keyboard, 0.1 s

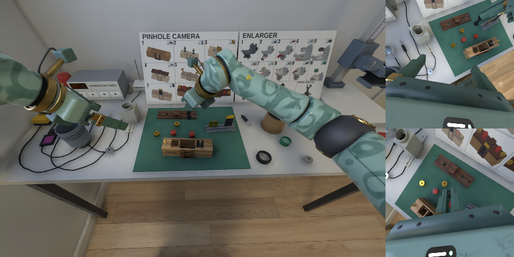R -14 355 411, -39 85 36, 67 0 74, 7. L -226 280 288, 32 83 45, 81 1 -59, 110. Base. Head 2 49. Camera 473, 0 76 66, 100 0 0

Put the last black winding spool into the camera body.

R> a8 r3 s18 q2 x6
